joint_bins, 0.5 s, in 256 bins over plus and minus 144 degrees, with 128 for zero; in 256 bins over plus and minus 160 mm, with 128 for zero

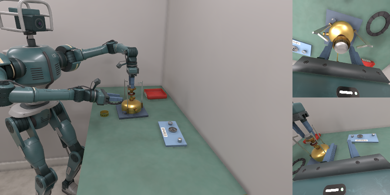R joints 88 25 -103 98 -4 -20 -86, 562 96 195, 59 78 -22, 80 -60 1, 39. L joints 111 53 -106 88 -78 91 -102, 502 314 194, 0 0 -100, -69 72 0, 53. Torso joints 410. Base. Camera 1127 -662 590, -43 82 -38, 88 48 4

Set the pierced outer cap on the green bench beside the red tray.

128 128 128 128 128 128 128 91 128 128 128 128 128 128 128 70 128 128 128 128
